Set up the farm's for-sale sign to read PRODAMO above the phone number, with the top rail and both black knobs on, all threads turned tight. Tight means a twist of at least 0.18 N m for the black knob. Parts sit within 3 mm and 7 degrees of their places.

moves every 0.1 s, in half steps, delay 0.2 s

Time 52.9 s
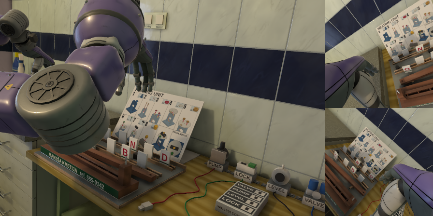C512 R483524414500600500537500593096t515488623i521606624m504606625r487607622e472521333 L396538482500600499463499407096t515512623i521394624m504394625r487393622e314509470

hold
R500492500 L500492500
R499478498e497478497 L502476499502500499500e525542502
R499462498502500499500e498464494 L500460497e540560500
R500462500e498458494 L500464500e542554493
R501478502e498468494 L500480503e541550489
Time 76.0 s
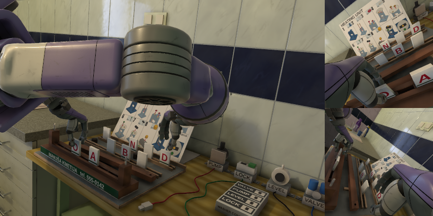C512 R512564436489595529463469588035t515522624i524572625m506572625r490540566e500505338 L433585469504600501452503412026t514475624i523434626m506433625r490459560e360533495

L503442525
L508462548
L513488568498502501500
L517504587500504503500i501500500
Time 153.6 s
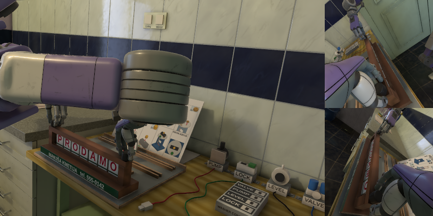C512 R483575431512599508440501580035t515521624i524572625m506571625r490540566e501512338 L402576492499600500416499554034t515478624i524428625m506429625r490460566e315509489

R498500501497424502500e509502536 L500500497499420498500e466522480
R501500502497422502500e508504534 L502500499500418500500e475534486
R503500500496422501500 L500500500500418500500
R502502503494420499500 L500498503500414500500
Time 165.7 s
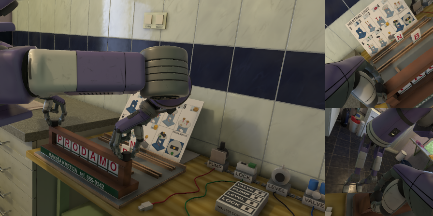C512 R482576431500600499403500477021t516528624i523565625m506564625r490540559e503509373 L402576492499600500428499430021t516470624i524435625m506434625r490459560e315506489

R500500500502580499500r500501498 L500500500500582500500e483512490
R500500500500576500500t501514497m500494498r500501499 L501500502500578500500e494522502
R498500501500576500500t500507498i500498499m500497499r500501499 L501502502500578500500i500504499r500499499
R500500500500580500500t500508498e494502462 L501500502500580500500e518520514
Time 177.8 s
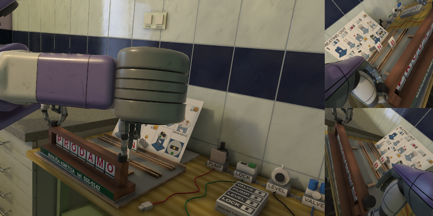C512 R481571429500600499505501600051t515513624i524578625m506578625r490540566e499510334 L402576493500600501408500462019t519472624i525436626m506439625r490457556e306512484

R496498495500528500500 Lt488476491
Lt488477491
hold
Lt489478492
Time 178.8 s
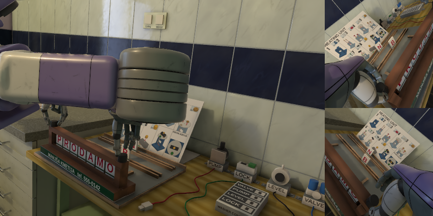C512 R480571427500600500533500594043t515518624i524576625m506576625r490540566e500511335 L402576493500600501408500462019t519472624i525436626m506439625r490457556e306512484

R499522498t500501500i500499500m500499500
R500516500t500509497i499495498m500496498r500500499
R500514497t502520493i499492497m500492496r500500497
Rt503527490i498487496m499487495
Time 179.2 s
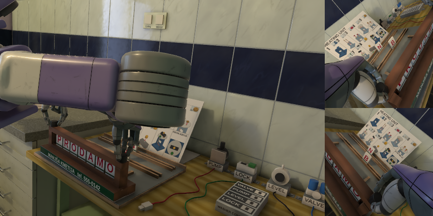C512 R480575427500600500533500594024t515526625i524566625m506566625r490540566e500512335 L402576493500600501408501462019t519472624i525436626m506438625r490457556e306512484

Rt502525491i499489497r500500497
Rr500500497
Ri499489497 Lt489479492m500506497
Rr500500497
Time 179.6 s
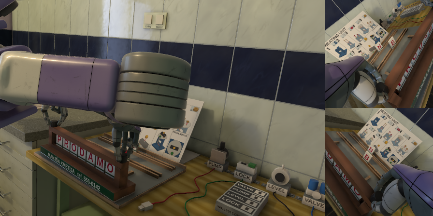C512 R480576427500600500533500594020t515529623i523564624m505565624r490540562e500513335 L402576493500600501408501462019t519472624i525436626m506438625r490457556e306512484

R502502499500502500500r500501497
R503502500500520500500 Lt489478492m501507497
R501502502500538500500e510488534 L502500496t488477491i497514495m501508496
R501504502498554501500r500501498 Lt488476491
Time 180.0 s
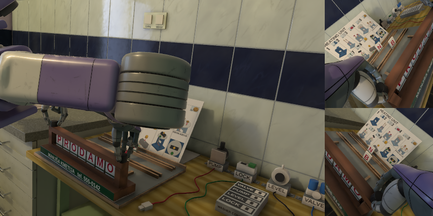C512 R480576427500600500535500594020t515530623i524564625m505565624r490541559e500513335 L402576492500600501408500462019t519471624i525436626m506438625r490457556e306512484

R504504502498562501500 Lm500508497
R506504501499544498500t507524492
Rt510525492r500501499 Lt488475490i498515495m500509496
Rt513525491m500487495
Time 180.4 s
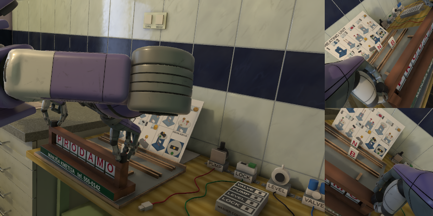C512 R479576428499600500566501575019t509529623i524561624m506565624r490542557e503510344 L402576492500600501408501462019t519471624i524436626m506438625r490457556e306511484

hold
Rt510520494i498494498m500490497 Lt495482494i498512496m500507497
Rt503507499i499498499m499497499 L502502496t497494498i499504499m500502499
Rt499500500i500501500m499500500 Lt500501500i500499500m500499500
R506506498t500499500i500501500m499501500 Lt499501500i500499500m500498500
Rt500499500i500502500m499502500 Lt499502500i500498500m500497500
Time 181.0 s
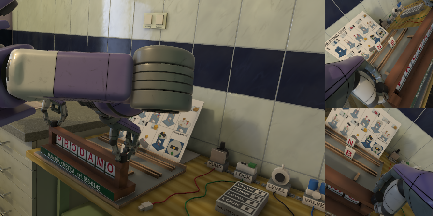C512 R480576428500600500568500574020t508528623i524561624m507566625r490543556e503510347 L402576492500600501408500462020t519472624i525435626m505438625r490457556e306511484

Rt501498500i500503500m500503500 Lt499502500i500498500m500497500
R502502499500502500500t501494500i500507500m500506500r500499502 L502496499t498505500i500494500m501493500r500501502
Rt505488500i500515500m500511500r500499505 L500472500t497510500i499490500m501486500r500501505
Rt505489501i499515501m500511501r500497507 L500450500t497511500i499488500m501485500r500503507
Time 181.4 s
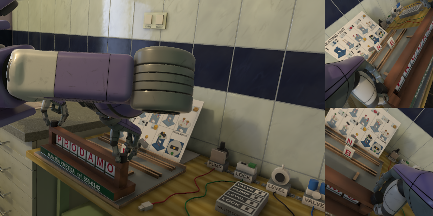C512 R480577428500600500568500573026t508526623i525564624m506568625r490543556e503510347 L402577492500600500407500462026t519474624i525433626m505434625r490457556e306511484

Rt505493501i499510501m500507501r500498507 L500460500i499492499m501491500r500502507
Ri499503501r500499505 L500484500
Rr500500503 Lt499501500r500500503
Rt501500500
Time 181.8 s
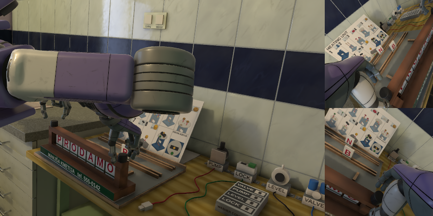C512 R480577427500600500569500573050t514514624i524580625m506579626r490540563e503510347 L402569492500600500407500463049t516485624i524421625m506420625r490460563e305510483

R500498500500498500500r500500501 L498498501
R500492500500484500500 L498492501r500500501
R500482500500468500500 L500482500
R502462499500460500500 L500468500
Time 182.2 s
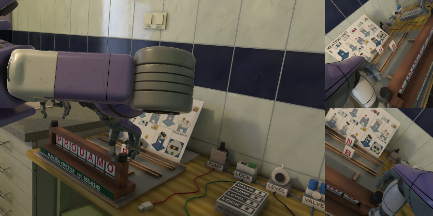C512 R480576428500600500566500575050t515514624i524579626m506579626r490540566e503510346 L402569492500600500407500462050t515486624i524421625m507420625r490459566e305510483

R504444499500460500500 L500454500
R517426503500466500500e483484453 L500444500
R531416505500472500500e484480462 L500440500
R534418505501480502500e488488474 L501448502
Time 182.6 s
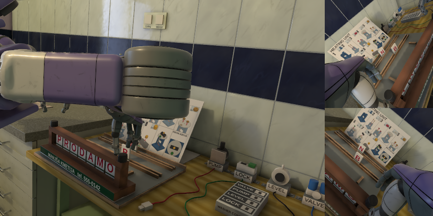C512 R481568427500600500546500589050t515514624i524579626m506579626r490540566e501510338 L402562492500600500407500462050t515486624i524421625m507420625r490460566e304509483

R528430501498488501500e495496486 L501458502
R517460500498494501500 L500476500
R506486501
hold
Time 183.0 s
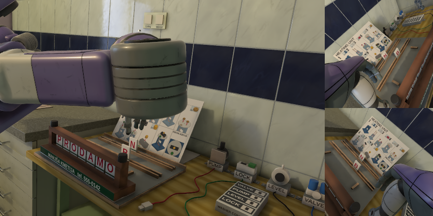C512 R487552428500600500534500594050t515514624i524579626m506579626r490540566e499507332 L402551492500600500407500463050t515486624i524421625m507420625r490460566e304506482

R500500500
hold
hold
hold
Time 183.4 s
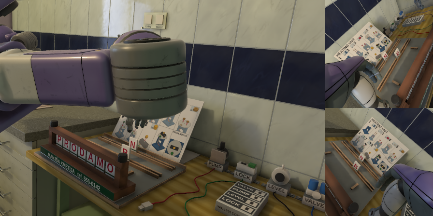C512 R487552428499600500534501594050t515514624i524579626m506579626r490540566e499507332 L402551492500600500407500463050t515486624i524421625m507420625r490460566e304506482

hold
hold
hold
hold
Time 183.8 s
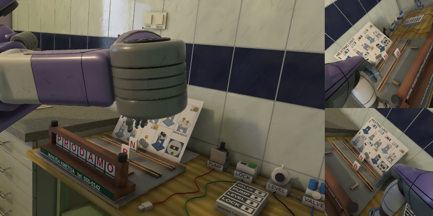C512 R487552428499600500534501594050t515514624i524579626m506579626r490540566e499507332 L402551492500600500407500463050t515486624i524421625m507420625r490460566e304506482

done
